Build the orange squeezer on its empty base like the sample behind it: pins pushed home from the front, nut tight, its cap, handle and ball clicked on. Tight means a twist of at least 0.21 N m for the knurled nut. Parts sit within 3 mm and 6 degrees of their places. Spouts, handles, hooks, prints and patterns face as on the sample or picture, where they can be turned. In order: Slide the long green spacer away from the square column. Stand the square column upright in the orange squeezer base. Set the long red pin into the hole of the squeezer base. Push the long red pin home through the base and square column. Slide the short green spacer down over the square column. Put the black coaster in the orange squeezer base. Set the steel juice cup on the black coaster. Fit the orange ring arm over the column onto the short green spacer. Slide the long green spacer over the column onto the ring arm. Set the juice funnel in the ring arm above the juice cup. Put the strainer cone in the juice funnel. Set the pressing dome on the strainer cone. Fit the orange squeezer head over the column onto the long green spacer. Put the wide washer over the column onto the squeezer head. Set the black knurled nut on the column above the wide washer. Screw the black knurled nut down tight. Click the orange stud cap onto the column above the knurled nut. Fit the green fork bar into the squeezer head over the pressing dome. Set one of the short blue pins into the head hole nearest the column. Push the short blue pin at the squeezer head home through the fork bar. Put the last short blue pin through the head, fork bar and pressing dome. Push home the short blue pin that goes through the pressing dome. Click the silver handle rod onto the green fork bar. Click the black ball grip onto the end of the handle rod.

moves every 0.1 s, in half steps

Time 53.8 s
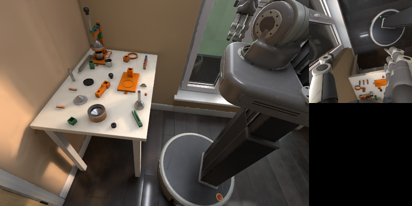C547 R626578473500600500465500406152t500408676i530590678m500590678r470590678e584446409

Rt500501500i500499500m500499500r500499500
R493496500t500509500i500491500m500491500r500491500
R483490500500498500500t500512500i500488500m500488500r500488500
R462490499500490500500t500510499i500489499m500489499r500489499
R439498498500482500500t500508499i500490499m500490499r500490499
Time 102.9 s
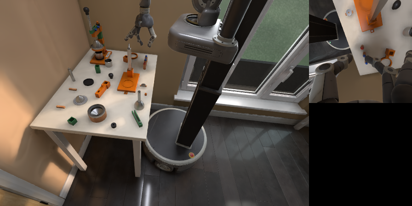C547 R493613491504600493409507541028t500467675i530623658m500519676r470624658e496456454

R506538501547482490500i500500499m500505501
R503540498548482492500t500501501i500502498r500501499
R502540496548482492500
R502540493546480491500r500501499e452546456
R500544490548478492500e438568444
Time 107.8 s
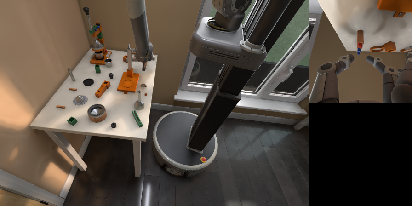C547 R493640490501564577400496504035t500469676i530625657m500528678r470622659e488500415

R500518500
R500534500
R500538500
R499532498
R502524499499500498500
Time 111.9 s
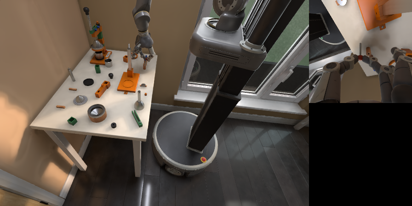C547 R497635481512599509416505555007t500483674i530595676m500514676r470602674e517472472

R501516472471542531500
R500518470475544533500
R501518467481542534500
R501518467486540535500e486514501
R502518469492538533500e474524495
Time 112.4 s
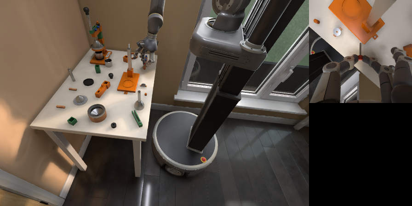C547 R495640472480597490443497582007t500483674i530595676m500514676r470602674e522474482

R503518473498536531500e466534495
R503518473501534532500e471548511
R501520472505534531500e481566534
R501520472509534528500e492584553
R503518473510534527500e491596552
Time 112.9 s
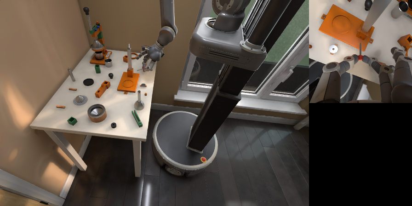C547 R494644466452588505476482595007t500483674i530595676m500514676r470602674e517489488

R501518474511530524500e484606539
R499518476513526520500
R501518477514522519500
R501522482515520516500
R499528486512520513500
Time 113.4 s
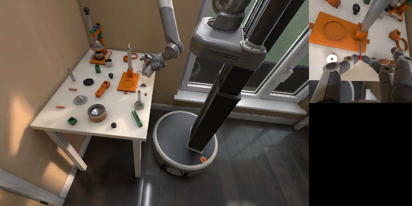C547 R494649461441575528504468595007t500483674i530595676m500514676r470602674e513517496

R492528489508514511500
R481520494
R482510499501502502500
hold
R500502500
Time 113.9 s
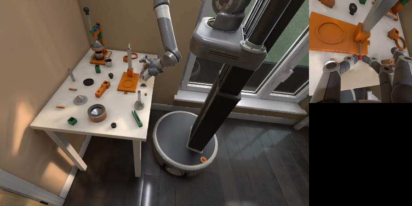C547 R491653460439571535512464593007t500483674i530595676m500514676r470602674e512529496

hold
R500500500
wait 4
R496500498
R492500499500500503500
R492500499
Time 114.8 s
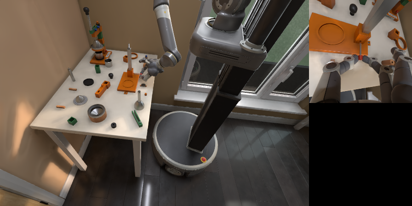C547 R490654460439571535512465593007t500483674i530595676m500514676r470602674e512529496

R493500500
R488500501
R486500501
R488500501
R491498502
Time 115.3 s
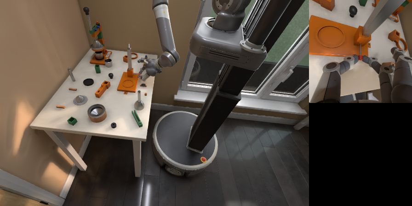C547 R488654460439571535513465593007t500483674i530595676m500514676r470602674e511528495

R491498502
hold
hold
R496500501t500523489m500465481r500505497
R497500500t500508497m500487495r500502499
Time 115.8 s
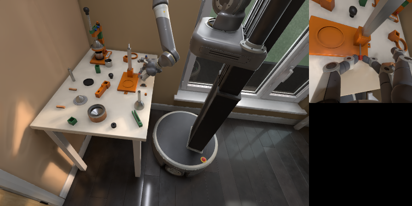C547 R488654460439571535512465593008t500483674i530595676m500514677r470602674e511528495

Rt500499500m500501500r500501500
R497500500t500498500m500501500r500499500
Rt500497500m500502500
Rt500496500m500503500r500497502
Rt500494500i500514492m500506500r500510494
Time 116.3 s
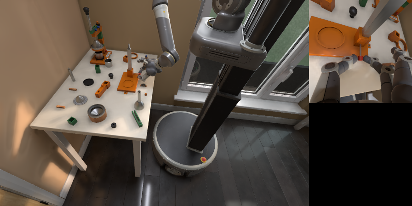C547 R487654460438571535512465593016t500479675i530595676m500518677r470602674e511528495

R503500500t500496501i500519489r500515490
R512500499t500497501i500520488r500515489
R520500497i500516488m500502501r500508494
R523500498i500511491r500505496
R523500501i500507494r500505496
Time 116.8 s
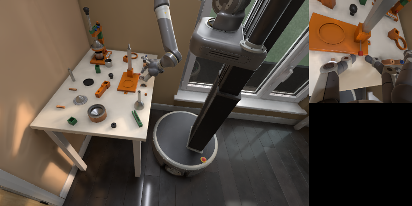C547 R491654460438571535512465593025t500475676i530620660m500523678r470615665e513530496

R518496511503502500500i500504497r500505496
R513494520504504499500r500505496
R511492524506504501500r500505496
R508492524504504502500r500505495
R499496516r500505496
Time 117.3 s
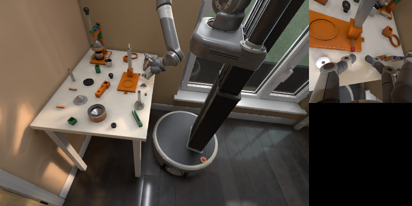C547 R495652465439569539516462591025t500475676i530624657m500523678r470621661e515530499

R488498507r500505496
R481500501502500499500
R480500500r500503497
R477498499r500501499
R471498501t500498501
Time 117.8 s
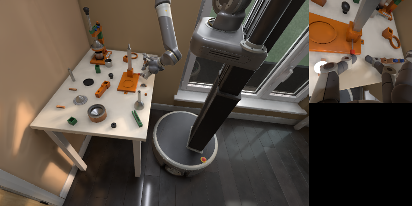C547 R491652465440570539515461591023t500477675i530624657m500523678r470625657e514527497

R465498503
R464498505t500496502
R465498503t500495502
R465500503t500494503
R462498503
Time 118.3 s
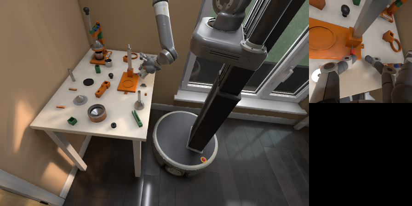C547 R486652466440570539514461591024t500476675i530624657m500523678r470625657e512524496

R462498503t500494503
R467498502t500494502
R471498501
hold
Rt500494501
hold
R486496501
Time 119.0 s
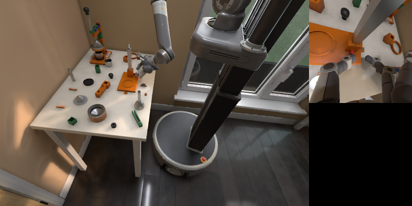C547 R483652467441570539514461591025t500475676i530624657m500523678r470625657e511522494

R494496499
R508498497
R520500497
R529500499t500499501
R519500499t500503500
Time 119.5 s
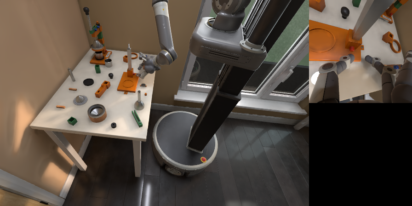C547 R486652466440569539515461591030t500470677i530624657m500523678r470625657e512525496

R506500498t500504499
hold
hold
hold
hold
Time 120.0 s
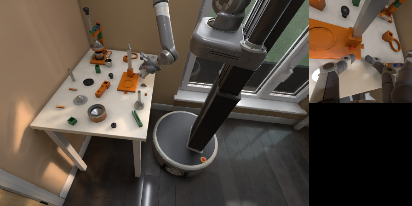C547 R487652466439569540515461591027t500473676i530624657m500523678r470625657e513525496

R500500500
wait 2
R522500499t500493500m500508500
R540498497t500489500m500512500
R532490506
R510480520
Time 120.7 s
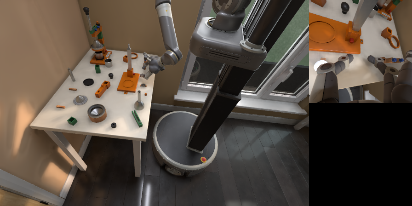C547 R493651466440569539515462591042t500467676i530624657m500532678r470625657e515527498

R484466532498496497500
R468454541496492495500
R455444551494488492500e539368499
R450440554493484488500e570364510
R452438553492480486500e570366493
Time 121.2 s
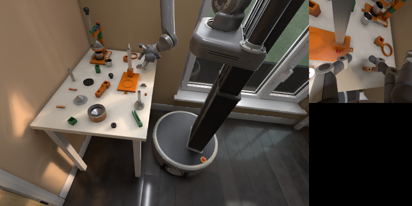C547 R484638478441574532505464593049t500463676i530624657m500535678r470625657e523498499

R453440547492478486500e549376469
R452442543494476485500e539390456
R448440541494476485500e539406456
R447438542494476485500e540424463
R440432537494474485500
